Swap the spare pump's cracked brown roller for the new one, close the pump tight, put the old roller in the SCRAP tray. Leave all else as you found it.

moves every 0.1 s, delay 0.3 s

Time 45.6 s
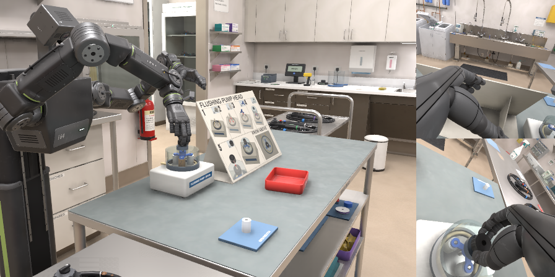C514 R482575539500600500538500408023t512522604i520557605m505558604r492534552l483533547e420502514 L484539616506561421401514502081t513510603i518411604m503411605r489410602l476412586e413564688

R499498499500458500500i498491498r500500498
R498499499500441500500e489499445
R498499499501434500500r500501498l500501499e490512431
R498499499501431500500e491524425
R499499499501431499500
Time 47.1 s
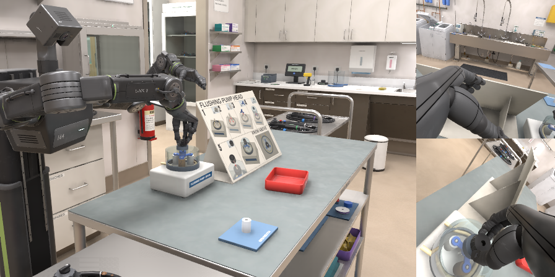C514 R482575539499600498543502590022t514522604i520557605m505557605r492536547l482535543e417529469 L484539616507561421401514502081t513510603i518411604m503411605r489410602l476412586e413564688

R498499500500505500500t500499500
R498499500499537500500t499499500i500502500m500502500e483483480
R498499499499559500500t499498500i500502500m500503500
R498499499500567500500t500495500i500505500m500505500r500499501l500500501e471456481
R497498500501569499500t500493499i500507500m500507500r499500503l500498502
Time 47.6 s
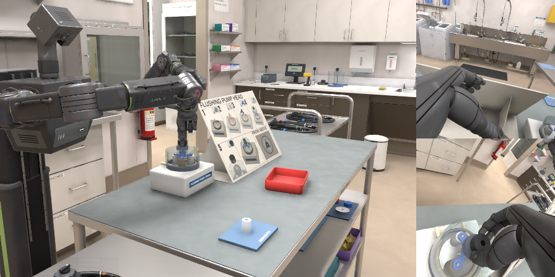C514 R482575539500600499505501600027t514519605i520559605m505558605r492536547l482535543e422534475 L485539616506561421401514502081t513510603i518411604m503411605r489410602l476412586e413564688

R498498501501568499500t499494500r499499503l500498505e478431519
R498498500501567498500t499497500i500503500r500498504l500499503
R498499499501567499500r500499505e492442547
R499499498500568498500l500500501
R500498498499570498500e512482547
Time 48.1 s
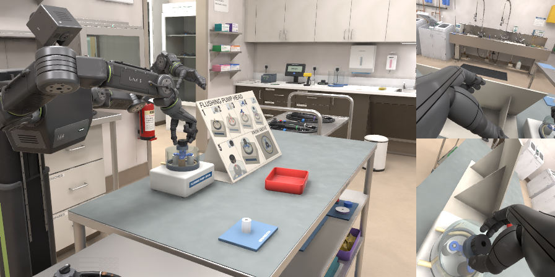C514 R482575540498600499581502559041t513512604i520566605m505566605r492535550l482533546e414517472 L484539616506561421401514502081t513510603i518411604m503411605r489410602l476412586e413564688

R501498498498571498500r500500502l500500501
R500498499498571498500t500502500i500499500l501500502
R499499499498571499500t500507500i500493500m500494501l501500502e520501560
R498499499498570499500t500512500i500488500m500489501e518504564
R498499500498555499500t500511500i500489500m500489500e511503555
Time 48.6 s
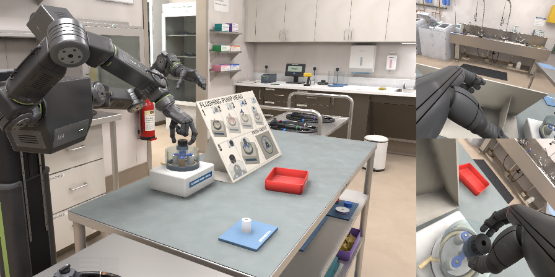C514 R482575539499600501593502463041t513512605i520566605m505566605r492534555l482533548e414501491 L484539616506561421401514502081t513510603i518411604m503411605r489410602l476412586e413564688

R498498501498532499500t500505499i499498499m500498499r500500499
Rt502510497i499497498m500498498r500500498l500500499
Rt503516495i498493498m499494497r500500497l500500498
Rt503517495i499491498m499492497
Rt503517495i499489498m500491497r500500498l501500498
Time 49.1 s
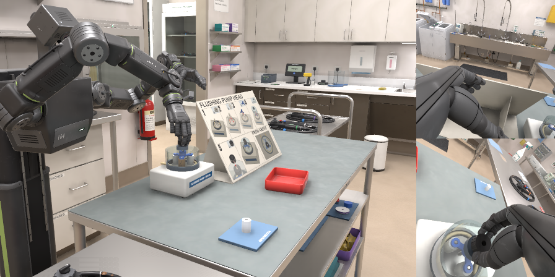C514 R482575539500600500540500408025t512521605i520558605m506559606r492534555l482533550e420501513 L485539616506561421401514502081t513510603i518411604m503411605r489410602l476412586e413564688

R499499498500494500500t503518495i499489497m500491497r500500498l501500498
R499498498500475500500r500500498e497498476
R499498499501456500500r500500498l500500498
R499499499501443500500t502519494r500500498l500500498
R498499499501438500500e492515433
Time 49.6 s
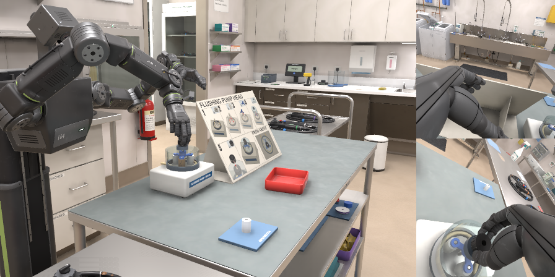C514 R482575539500600500542500409022t513522604i520557605m505557605r492534552l483533547e420501514 L484539616506561421401514502081t513510603i518411604m503411605r489410602l476412586e413564688

R498498500500436500500m500493498r500500498l500500498
R499498499501436499500
R499498499501436499500
R498498500501436499500t501519494r499501499l500501499
R499498500501436499500
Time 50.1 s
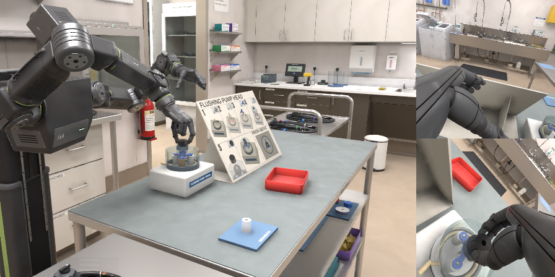C514 R482575539499600500596501471022t513522604i520557605m505557605r492534549l482533544e417504492 L484539616506561421401514502081t513510603i518411604m503411605r489410602l476412586e413564688

R499498499501436499500
R499498499501437499500
R499498499502442499500t501512497i499494498m500495498l500501500
R499498500502457499500t500503500i500498500m500499500l500501500
R499498500502480500500t499499500i500501500m500501500l500499500e507515502
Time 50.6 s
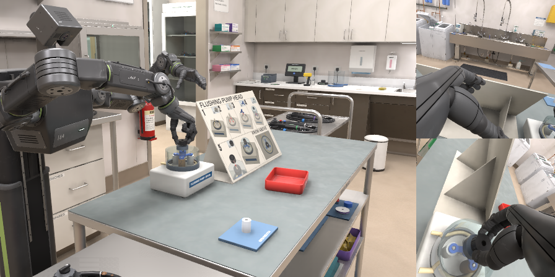C514 R482575539499600499580502560022t513522604i520557605m505557605r491534548l482534543e414518471 L484539616506561421401514502081t513510603i518411604m503411605r489410602l476412586e413564688

R499499500500513500500t499499500i500501500m500502500l500499500
R498499500500541500500t499499500i500502500m500503500
R498499500500558500500t499499499i500503500m500503500e487448513
R498499500500563499500t500494499i500507500m500507500r500500502l501500501
R498499500500565499500t500493500r500499503l500500503
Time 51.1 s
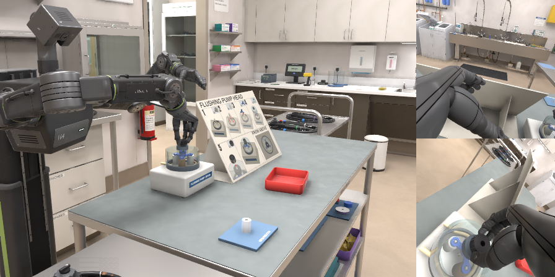C514 R482575539499600500556501583027t513519605i521558605m505558605r491534548l482534543e417529469 L484539616506561421401514502081t513510603i518411604m503411605r489410602l476412586e413564688

R499499499500565499500t500494500l500499503e504460544
R500499499500566498500t500498500m501502500r500500505
R500498498499566498500i499501500l501498503e514477556
R499498499498566499500
R499498499498566500500t500505500i500496500m500496500r500500502l501500504e515488566
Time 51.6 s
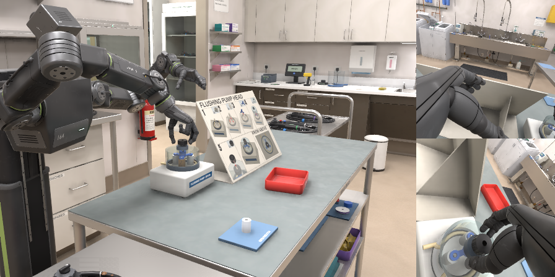C514 R482575540498600501600502505040t513512604i521565605m505566605r491534551l481533546e414509479 L484539616506561421401514502081t513510603i518411604m503411605r489410602l476412586e413564688

R498499499498566500500t500510500i500490500m500490500l500501502e514494567
R498498500498560500500t500507500i500493500m500493500e508495567
R497498501498540499500t500506499i500498499m500497499
R498498500499520499500t501511498i499497499m500497498r500500498l500501498
Rt502518495i499493498m499493497l501500498
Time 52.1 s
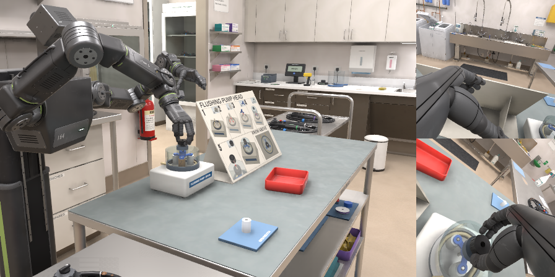C514 R482575539499600501554501416027t512519604i520558605m505559605r491534555l482533550e420502508 L484539616506561421401514502081t513510603i518411604m503411605r489410602l476412586e413564688

Rt502515496r500500497l501500498
Rt502517495i499491498m500491497l501501498
Rm500492498r500500498l501500498
R499499499500484500500r500500498l500500498e499499487
R499499499500463500500r500500498l500500498
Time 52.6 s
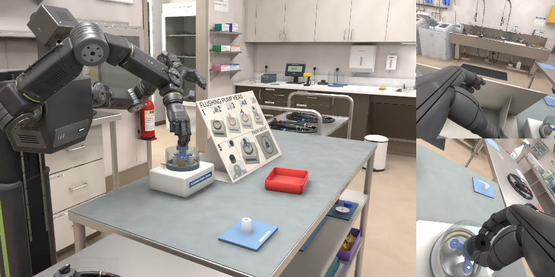C514 R482574539500600500538500408023t513522604i520558605m505558604r491534553l482533548e420501514 L484539616507561421401514502081t513510603i518411604m503411605r489410602l476412586e413564688

R498499499500444500500r500500498
R498499499500436500500e489508436
R498499499500433500500t500518495r500501498l500501498e492523426
R499499499501432500500
R499499499501432499500
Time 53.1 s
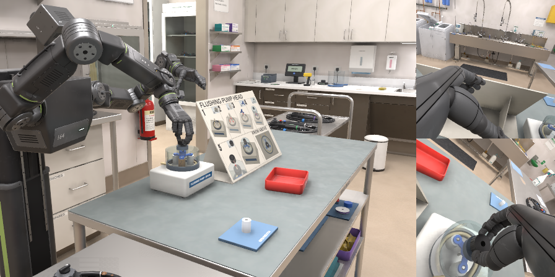C514 R482574539500600500574500432023t513522604i520557605m505557605r492534550l482534545e418500506 L484539616506561421401514502081t513510603i518411604m503411605r489410602l476412586e413564688

R499499499501432499500
R499499499501432499500r500501499l500501500
R499499499501432499500
R500499499502432499500
R500499499502433499500e516552493
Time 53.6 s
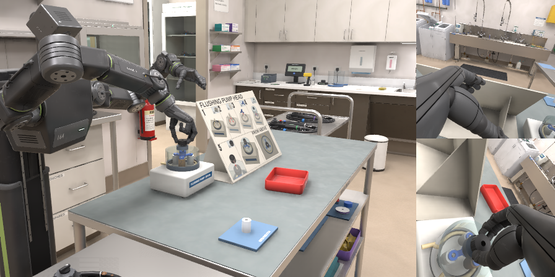C514 R482574539499600499597502525022t513522604i520557605m505557605r492535548l482534543e414511478 L484539616507561421401514502081t513510603i518411604m503411605r489410602l476412586e413564688

R499498499503447499500
R499495500503469500500
R499495500502487500500
hold
hold
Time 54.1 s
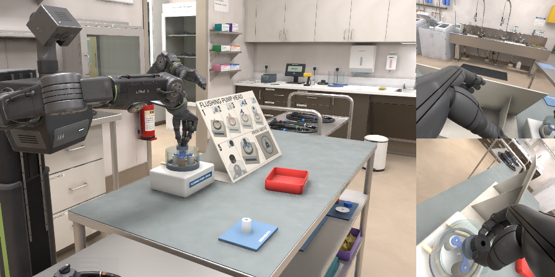C514 R482574539500600499540501592023t512522604i520557605m505557605r492535548l482535543e417530469 L484539616507561421401514502081t513510603i518411604m503411605r489410602l476412586e413564688

hold
hold
R497491499500501500500
R494484496500502500500
R485486491500504500500
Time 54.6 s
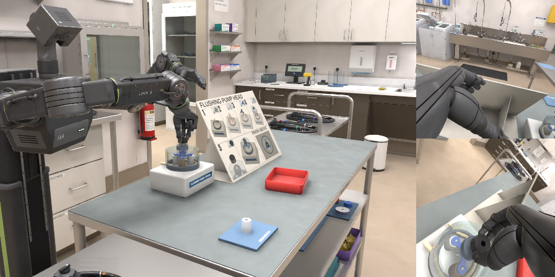C514 R482573539500600500534500594023t512522604i520557605m505557605r492535548l482535543e418532470 L484539616506561421401514502081t513510603i518411604m503411605r489410602l476412586e413564688

R476494484500506500500
R465505476500509500500e469495470
R458514471500511500500e462499465
R452522468500512500500e455501463
R450527468500513501500
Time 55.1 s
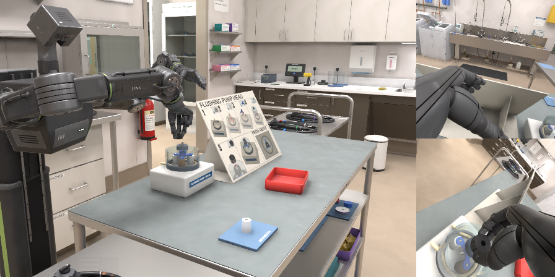C514 R477570536500600500539500592022t512522604i520557605m505557605r492535548l482535543e415530466 L484539616506561421401514502081t513510603i518411604m503411605r489410602l476412586e413564688

R451532468500513501500
R454536470500513501500
R460540474500513501500
R467543479500512501500
R474546484500511501500
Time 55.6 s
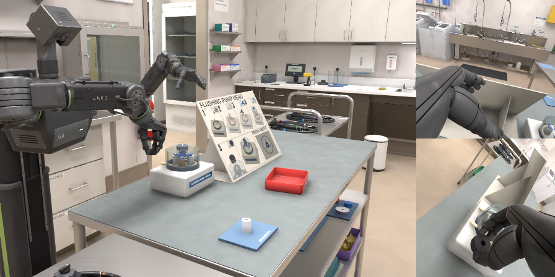C514 R456582521500600500558500582022t512522604i520557605m505557605r492535548l482535543e392532448 L484539616506561421401514502081t513510603i518411604m503411605r489410602l476412586e413564688

R480547488500510500500e482518491
R486543492500509500500e492514496
R491536496500507500500
R495523498
R497512499500502500500
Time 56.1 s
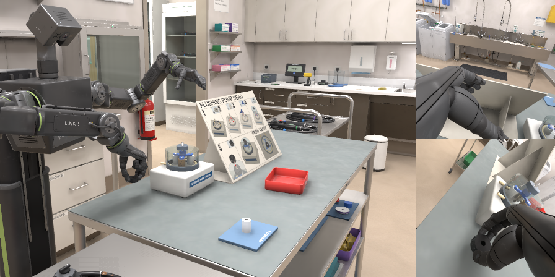C514 R446599514500600500569500572022t512522604i520557605m505557605r492535548l482535543e382540443 L484539616506561421401514502081t513510603i518411604m503411605r489410602l476412586e413564688

hold
hold
R499499500
hold
hold
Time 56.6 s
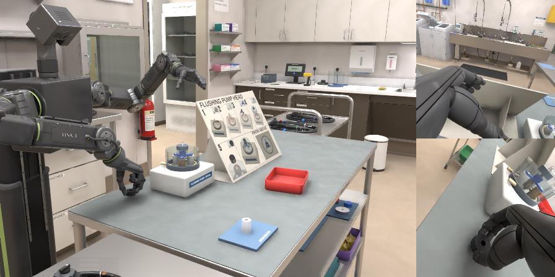C514 R444607514500600501573500568022t512522604i520557605m505557605r492535548l482535543e381543443 L484539616506561421401514502081t513510603i518411604m503411605r489410602l476412586e413564688

hold
R500500500
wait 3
R499503500
R498506501
R498508501499500500500
R498507501t501513497i499494499m501494498r500501499
R498506500t500504499i500498499m500498499r500500499
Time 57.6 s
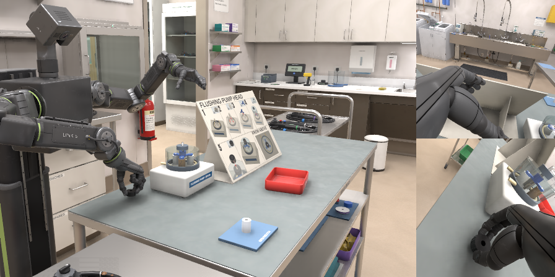C514 R445608514500600501573500568022t512522604i520557605m505557605r492535548l482535543e381543443 L484539616507561421401514502081t513510603i518411604m503411605r489410602l476412586e413564688

Rt500499500i500501500m500501500r500499500
Rt500499500i500501500r500499501
R499500500t500498500i500502500m500502500
Rt500498500i500503500m500502500
Rt500494500i500506500m500506500r500500501l500499501
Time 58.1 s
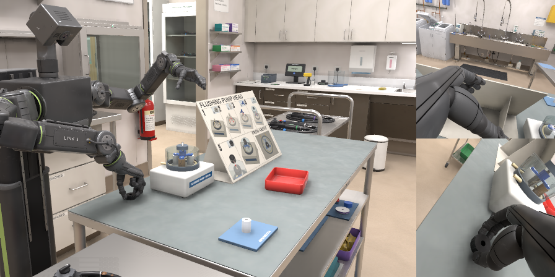C514 R444611514500600500573500568025t511521604i520558605m505559605r492535547l482535543e382544443 L484539616506561421401514502081t513510603i518411604m503411605r489410602l476412586e413564688

Rt501494500r500499503
Rl500499502
R499499500l501498503
R499491500r500501504l501499504
R499481500
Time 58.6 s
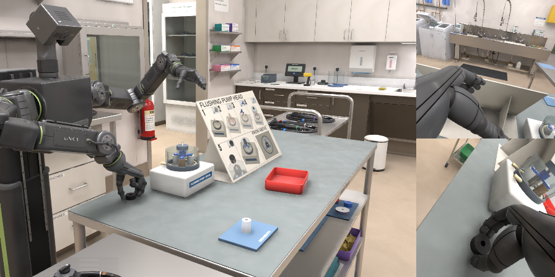C514 R444611514500600500573500568037t512515604i520564605m505564605r492534550l481534544e382544443 L484539616506561421401514502081t513510603i518411604m503411605r489410602l476412586e413564688

R499469500r500500503l500500503
R499462500
R499469500500499500500
R499482500r500499501
hold
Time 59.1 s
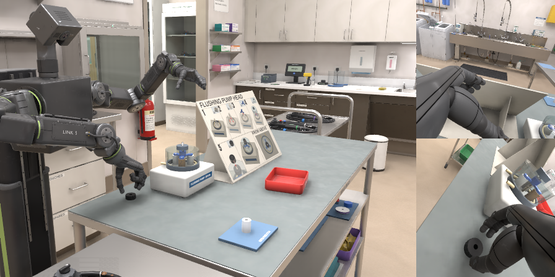C514 R444602514500600500573500568039t512514604i520565605m505565605r492534554l482533549e381541443 L484539616506561421401514502081t513510603i518411604m503411605r489410602l476412586e413564688

Rr500500501
hold
hold
Ri499501500
Rt500496501i498506501m500494497
Rt500488501i496514501m499479485
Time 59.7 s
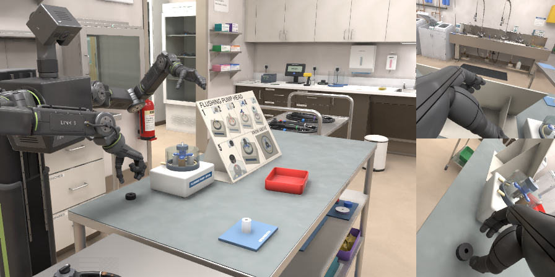C514 R444598514500600500572501569039t512514604i520565605m505565605r492534556l482533550e380540443 L484539616506561421401514502081t513510603i518411604m503411605r489410602l476412586e413564688

Rt500480500i495520500m500475472
Rt501480498i495518498m501479463
Rm501490475
Ri498504499
Rm500500495
hold
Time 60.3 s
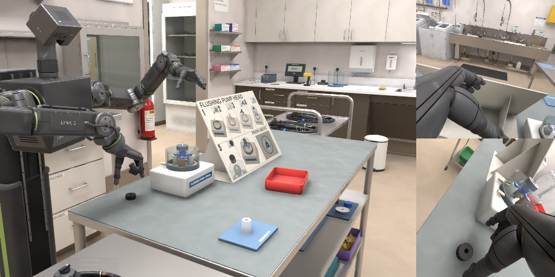C514 R444598514500600500572500569058t513491604i514588604m505537568r492534556l482533550e380540443 L484539616506561421401514502081t513510603i518411604m503411605r489410602l476412586e413564688

hold
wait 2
R500491500503507500500t500508502i500497501
R501483500507513500500t500513501i500492501
R503477501509519500500t500516501i500488501
R506476502510520500500t500511500i500490500
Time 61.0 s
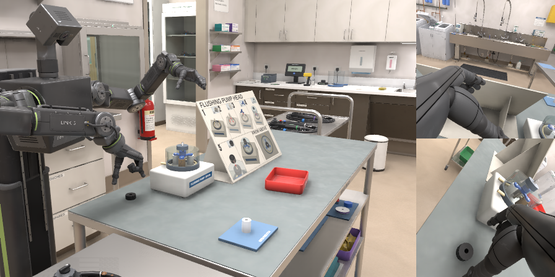C514 R444598514500600500572500569060t513489603i513587604m505537563r492534556l482533550e380540443 L484539616506561421401514502081t513510603i518411604m503411605r489410602l476412586e413564688

R509476504510521500500t500504500e499492501
R511477506510521500500t500503500i500504499
R513479507510521500500t500509499i500497500m500500499r500500499
R514480508511522500500t499501500i499498500r499500500
R515481508511522500500t499500500
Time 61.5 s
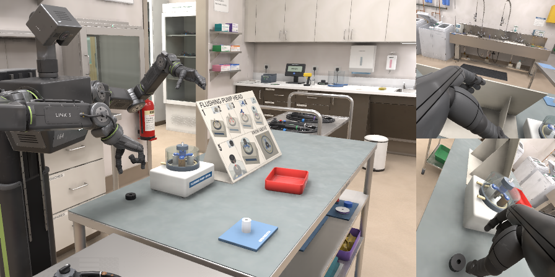C514 R447589515501599511587494549037t513506605i513574606m505537563r492534556l482533550e377538442 L484539616507561421401514502081t513510603i518411604m503411605r489410602l476412586e413564688

R516483509511521499500t500499500i500501500
R517484509510521499500t501508500i501493500m500500499r500500499
R518485510510521500500t500499500i500499500m500500501r501500500
R518486511510522500500t500502500i500497500
R519488511511522500500t500495500i500501500m500500501
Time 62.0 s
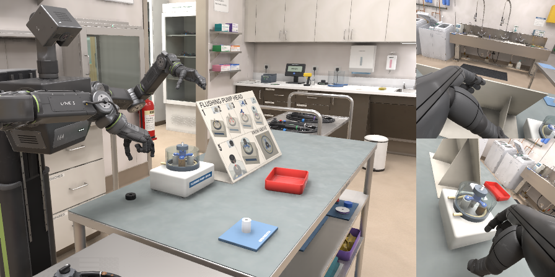C514 R453581519506596526598489517033t512509604i512573606m505537562r491534555l482533550e381536444 L484539616507561421401514502081t513510603i518411604m503411605r489410602l476412586e413564688

R519488511511522499500t500497500
R519489511511521499500e525493514
R519489512510521500500
R519490512510521500500
R519490512510521500500
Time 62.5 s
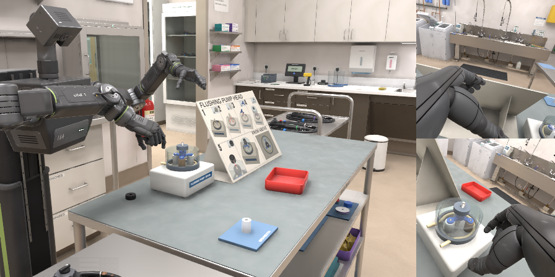C514 R462575524516592537598490484031t513509605i513570606m505537563r492534555l482533550e391534448 L484539616507561421401514502081t513510603i518411604m503411605r489410602l476412586e413564688

R520491512510522499500
R520491512511522500500e526492520
R519492511510520500500e523485522
R512494508507514499500e515485517
R505497504
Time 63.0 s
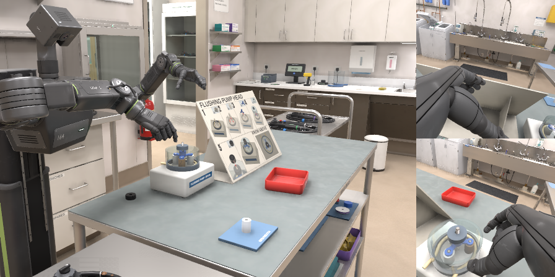C514 R471571530528586543588495453032t513508605i513570606m505537563r492534555l482533550e402531455 L484539616507561421401514502081t513510603i518411604m503411605r489410602l476412586e413564688

hold
hold
R499499499500500500500
hold
hold
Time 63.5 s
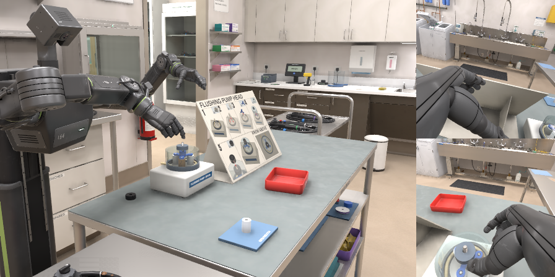C514 R477569533537581545578500437032t513508605i513570606m505537563r492534555l482533550e408527461 L484539616506561421401514502081t513510603i518411604m503411605r489410602l476412586e413564688

R502507504
R505516508
R508522511
R509523511
R508519510
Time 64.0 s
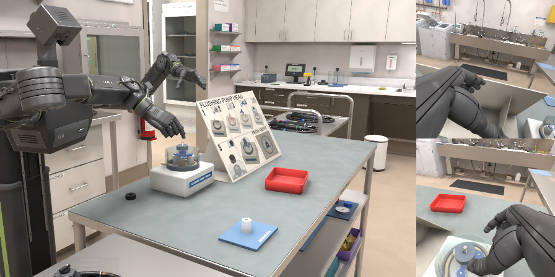C514 R477569533537581545578500437032t513508605i513570606m505537563r492534555l482533550e408527461 L484539616507561421401514502081t513510603i518411604m503411605r489410602l476412586e413564688

R505514508t500503500i500498500
R503509505t500508500i500493500
Rt500512500i500489500
Rt500504500i500495500
Rt500506499i500495499m500500499r500500499
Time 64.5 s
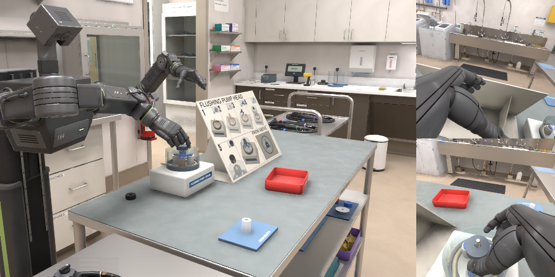C514 R481578538536582545578500437032t513509605i513570606m505537563r492534555l482533550e414532465 L485539616506561421401514502081t513510603i518411604m503411605r489410602l476412586e413564688

Rt501511497i501489497m500500497r500500498l500500498
Rt501518496i502483495r500500497l501500498
Rm500500497
Rt501518496i502483496m500500497r500500498l501501498
Rr500500498l500500498
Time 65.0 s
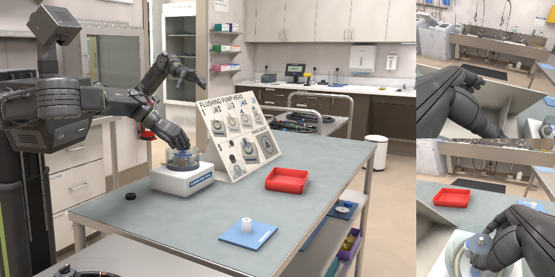C514 R482579539537582545578500437019t513517604i513562605m505537560r492534554l482533548e415533466 L484539616506561421401514502081t513510603i518411604m503411605r489410602l476412586e413564688

Rm500500497r500500498l500500498
R498500499r499500498l500500498
hold
Rm500500498r500500498l500500498
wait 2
R498490499m500501498r500501499l500501499
R498479499e496487500
R498466499e493476502
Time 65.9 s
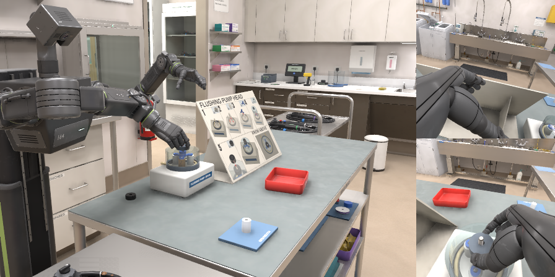C514 R481579539537581545578500437019t513518604i513562605m505537554r492534549l482533544e415533466 L484539616506561421401514502081t513510603i518411604m503411605r489410602l476412586e413564688

R498457499e490465504
R498454499t502517496r499501499l500501500e489465505
R498457497e488472502
R495467488
R492478477500501501500
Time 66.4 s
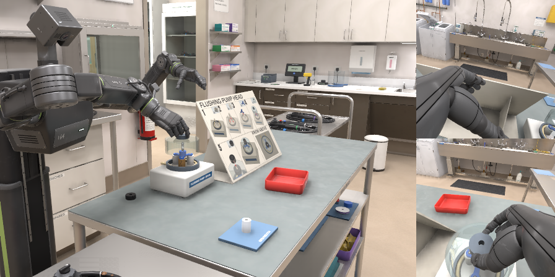C514 R481568538537581545578500437019t512518604i513562605m505538553r492534548l482534543e413526466 L484539616506561421401514502081t513510603i518411604m503411605r489410602l476412586e413564688

R487490463
R483500452500502500500
R481507445e459515464
R480513443500502500500e456519465
R481519447500502500500e458522470
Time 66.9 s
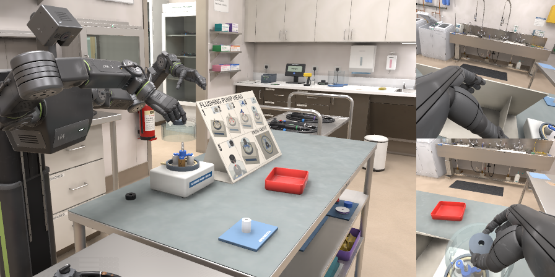C514 R479557530536582545577500437019t512518604i513562605m505538553r491535547l482535543e406519462 L484539616506561421401514502081t513510603i518411604m503411605r489410602l476412586e413564688

R483525452e462528474
R485530459500502500500
R487535465500502501500
R489542472500502501500
R491547477500502501500
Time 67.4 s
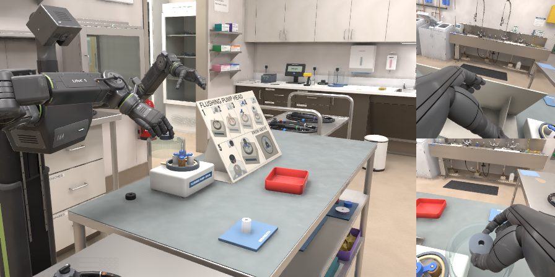C514 R471566506538581544575500434019t512518604i513562605m505538553r491535547l482535543e385531446 L484539616506561421401514502081t513510603i518411604m503411605r489410602l476412586e413564688

R493551482500502500500
R494552485500502500500t503518496r500501499
R495547490e499517499
R496539493
R497524497499501500500
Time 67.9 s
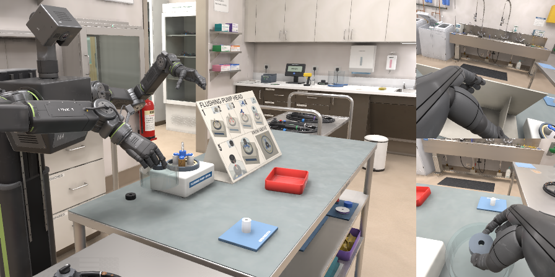C514 R468586496539581543574501432019t512518604i513562605m505538553r491535547l482535543e378542442 L484539616506561421401514502081t513510603i518411604m503411605r489410602l476412586e413564688

hold
hold
hold
hold
hold
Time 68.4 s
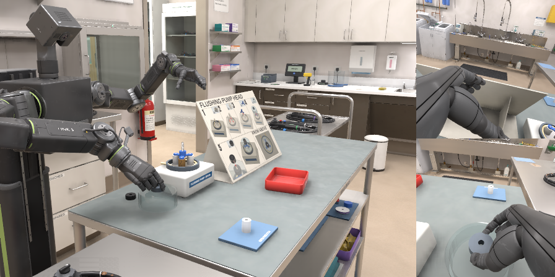C514 R467596494539582542573500431019t513518604i513562605m505538553r491536547l482535543e378545442 L484539616506561421401514502081t513510603i518411604m503411605r489410602l476412586e413564688

hold
R500499500
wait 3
R499503500501500499500
R499507500
R499509500
